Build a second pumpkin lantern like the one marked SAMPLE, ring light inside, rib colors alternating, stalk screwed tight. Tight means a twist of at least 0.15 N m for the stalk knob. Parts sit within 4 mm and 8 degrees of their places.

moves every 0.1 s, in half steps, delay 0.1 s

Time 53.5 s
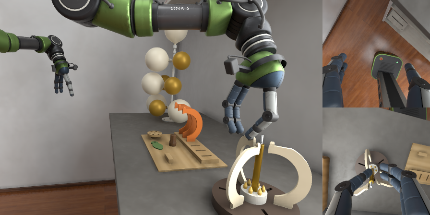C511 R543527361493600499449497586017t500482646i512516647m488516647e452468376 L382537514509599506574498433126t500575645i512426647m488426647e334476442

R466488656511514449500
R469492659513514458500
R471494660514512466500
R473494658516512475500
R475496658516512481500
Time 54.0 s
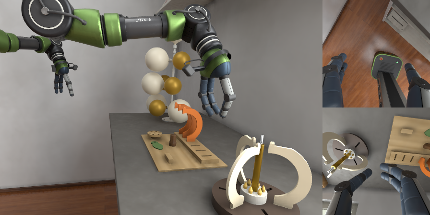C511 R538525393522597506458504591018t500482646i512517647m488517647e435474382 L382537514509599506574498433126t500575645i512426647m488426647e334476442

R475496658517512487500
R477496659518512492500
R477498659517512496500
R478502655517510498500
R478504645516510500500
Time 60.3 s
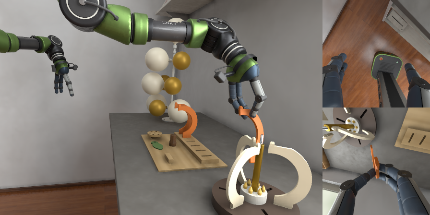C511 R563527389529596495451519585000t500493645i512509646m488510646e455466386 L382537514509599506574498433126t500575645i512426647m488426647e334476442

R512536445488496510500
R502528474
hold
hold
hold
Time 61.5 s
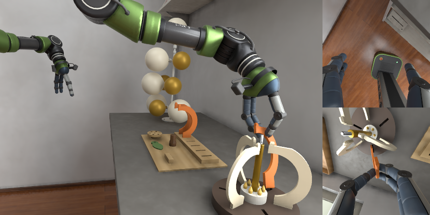C511 R566535377521597488445522581000t500493645i512509646m488510646e462462384 L382537514509599506574498433126t500575645i512426647m488426647e334476442

R499504506
R498502508502500502500t500520490m500480490
R500500508
R502498502505500503500
R508494490512500509500
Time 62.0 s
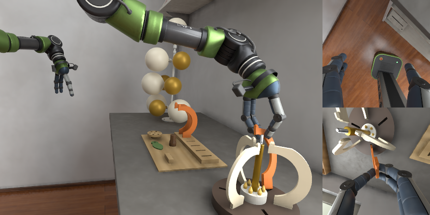C511 R567535378520597489445520581000t500492645i512509646m488509646e463461384 L382537514509599506574498433126t500575645i512426647m488426647e334476442

R514492474523500515500
R517490461533500516500
R513492450540498513500
R502496443545496502500
R490500443544496493500
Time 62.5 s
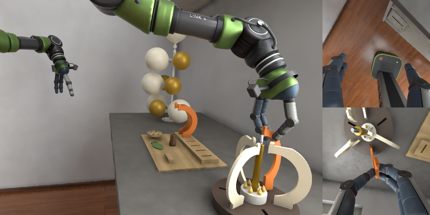C511 R569535372511599508443499582000t500492645i512509646m488509646e469457379 L382537514509599506574498433126t500575645i512426647m488426647e334476442

R479502448538498484500
R474502459529500482500
R479502475518500483500
hold
hold
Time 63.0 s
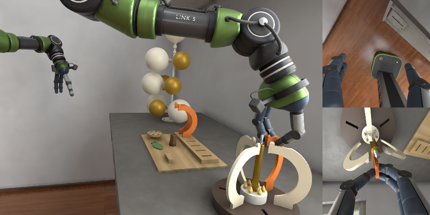C511 R566536364520593530441487580000t500492645i512509646m488509646e461463370 L382536514509599506574498433126t500575645i512426647m488426647e334476442

hold
hold
hold
hold
hold
R495494503
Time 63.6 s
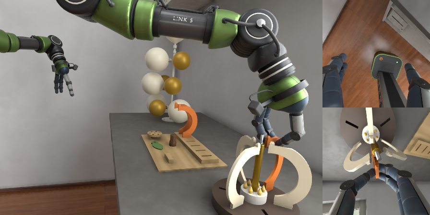C511 R566536363520593531441487580000t500492645i512509646m488509646e460464370 L382536514509599506574498433126t500575645i512426647m488426647e334476442

hold
hold
hold
hold
R496502501
R496508501
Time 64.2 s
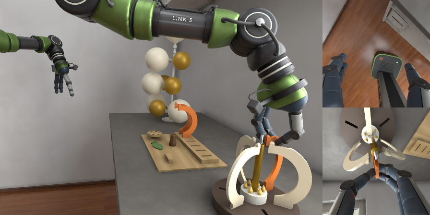C511 R566535364520593531441487580000t500492645i512509646m488509646e460464370 L382537514509599506574498433126t500575645i512426647m488426647e334476442

R495510503
R495510505
R494506507
R492502507t500515493i500485493m500485493
Rt500505498i500495498m500495498
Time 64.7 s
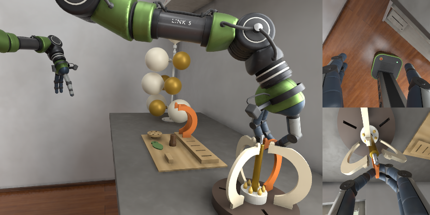C511 R565538365520593531441487580000t500492645i512509646m488509646e460464370 L382537514509599506574498433126t500575645i512426647m488426647e334476442

R495498503t500499500i500501500m500501500
Rt500498500i500502500m500502500
Rt500497500i500503500m500503500
Rt500496500i500504500m500504500
Rt500492500i500506500m500506500
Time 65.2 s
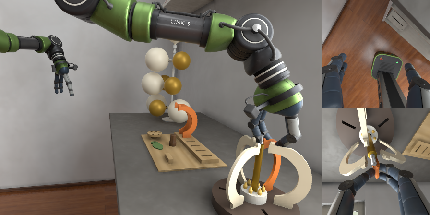C511 R565538365520593531441487580007t500488645i512512647m488513647e459464370 L382537514509599506574498433126t500575645i512426647m488426647e334476442

Rm500504500
hold
Rm500501500
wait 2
R496476501
R492454507
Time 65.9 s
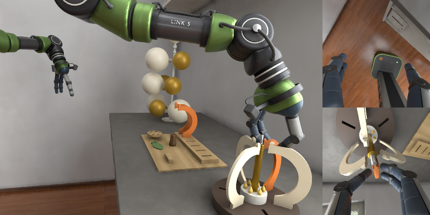C511 R565538365520593531441487580018t500481645i512517647m488517647e460464370 L382537514509599506574498433126t500575645i512426647m488426647e334476442

R483438529497504497500
R471438559493508496500
R456454597487512493500
R446476625485514493500
R438492642485516493500
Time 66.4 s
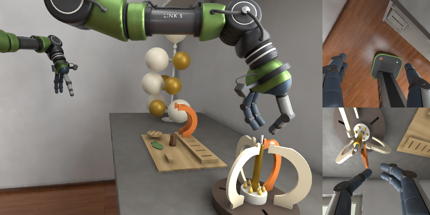C511 R562528373523594527444491582019t500481645i512517647m488517647e453468374 L382536514509599506574498433126t500575645i512426647m488426647e334476442

R436498650489516494500
R436500650493516496500
R436500650494516499500
R438498650497516503500
R440498651499516506500
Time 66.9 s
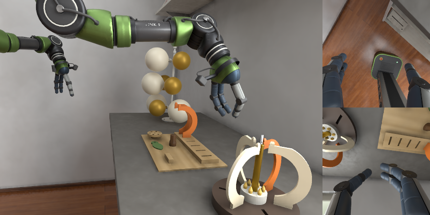C511 R548527405529594515455500589019t500481645i512517647m488517647e442472386 L382537514509599506574498433126t500575645i512426647m488426647e334476442

R442494651502516511500
R444492652503514515500
R444490652502514521500
R445490650501514523500
R447492640499514524500
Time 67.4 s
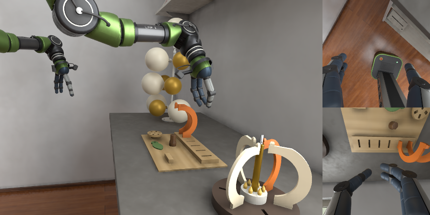C511 R538527433524596513464497593019t500481645i512517647m488517647e445469397 L382537514509599506574498433126t500575645i512426647m488426647e334476442

R449496622499512522500
R460508589498508518500
R473518558499506512500
R485518530
R491510512501502504500
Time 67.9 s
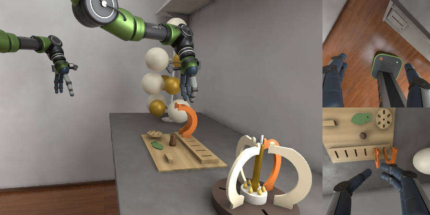C511 R529528456512599510472494596019t500481645i512517647m488517647e452460411 L382537514509599506574498433126t500575645i512426647m488426647e334476442

hold
hold
hold
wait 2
R500498498
R503500497
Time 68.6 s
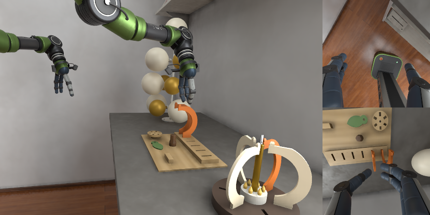C511 R528529458510599510473493596019t500481645i512517647m488517647e453459413 L382537514509599506574498433126t500575645i512426647m488426647e334476442

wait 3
R498498500
hold
R498500500
R498516498
R497532497502500500500
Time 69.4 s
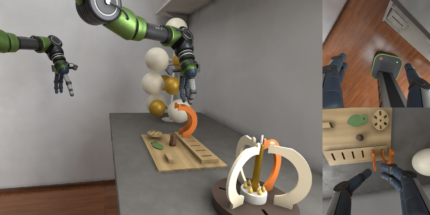C511 R528529458510599510473493596019t500481645i512517647m488517647e454459413 L382537514509599506574498433126t500575645i512426647m488426647e334476442

R497542497
R497538497
R498530498
R498520498
hold
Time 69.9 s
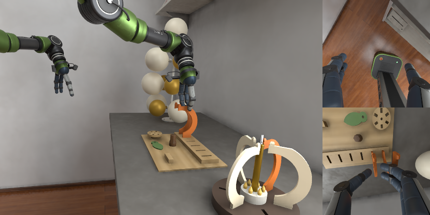C511 R528537458509599511473492596019t500481645i512517647m488517647e455457414 L382537514509599506574498433126t500575645i512426647m488426647e334476442

hold
hold
Rt500504500i500496500m500496500
Rt500505500i500495500m500495500
Rt500505500i500495500m500495500
Rt500505500i500495500m500495500
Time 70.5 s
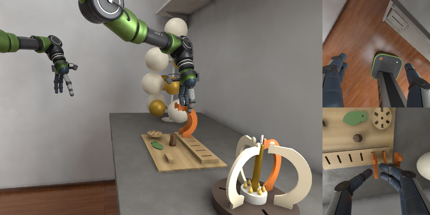C511 R528538458510599511473492596012t500485645i512514647m488514647e455457414 L382537514509599506574498433126t500575645i512426647m488426647e334476442

Rt500505500i500495500m500495500
Rt500505500i500495500m500495500
Rt500505500i500494500m500494500
Rt500504498i500496498m500496498
Rt500513493i500490495m500490495
Rt500521488i500484491m500484491
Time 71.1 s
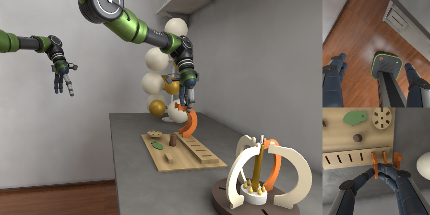C511 R528538458510599511473492596002t500489646i512509647m488509647e455457414 L382537514509599506574498433126t500575645i512426647m488426647e334476442

R498498498t500523487i500482491m500482491
R499490494504500501500m500482491
R501482488508500502500
R501470488i500482491
R500462492
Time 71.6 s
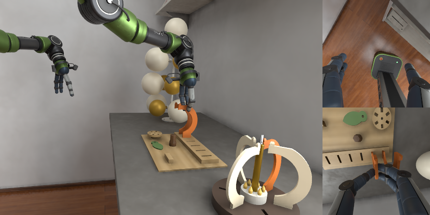C511 R528536457509599513473490596000t500491644i512508646m488508646e454459412 L382537514509599506574498433126t500575645i512426647m488426647e334476442

R499458496
R498462498
R498474498
hold
hold
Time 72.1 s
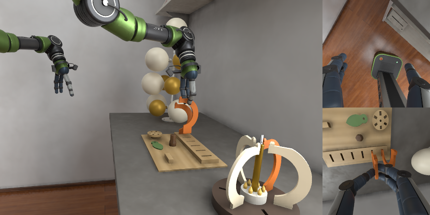C511 R528530456509599514473488596000t500491644i512508646m488508646e453460410 L382537514509599506574498433126t500575645i512426647m488426647e334476442

hold
hold
R498482489503510497500
R500470480508524492500
R501464459516546485500
R503470439524566483500
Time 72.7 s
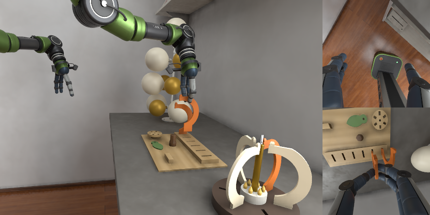C511 R529527455511598515477488597000t500491644i512508646m488508646e452461409 L382537514509599506574498433126t500575645i512426647m488426647e334476442

R505478423532584483500
R505486411538596484500
R506496407542604487500
R505502405545606491500
R503508402548606498500
